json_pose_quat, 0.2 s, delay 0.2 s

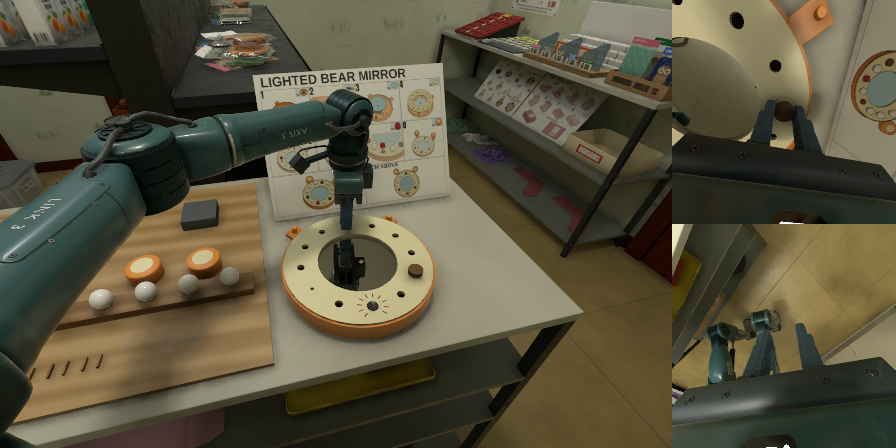R 316 -315 158, 0 0 -100, -6 -100 0, 30. L 599 157 52, 0 0 -100, 94 33 0, 24. Base. Head 17 39. Camera 111 26 448, 74 23 -63, 30 -96 0
{"right": {"position": [0.316, -0.315, 0.158], "rotation": [0.002, 0.999, -0.032, -0.002], "gripper": 0.030}, "left": {"position": [0.599, 0.157, 0.052], "rotation": [0.001, 0.580, 0.815, 0.000], "gripper": 0.024}, "base": [0.000, 0.000, 0.000], "head": [0.301, 0.682]}

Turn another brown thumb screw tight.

{"right": {"position": [0.316, -0.316, 0.157]}, "left": {"position": [0.599, 0.156, 0.052], "rotation": [0.001, 0.894, 0.449, 0.000], "gripper": 0.019}, "head": [0.299, 0.682]}
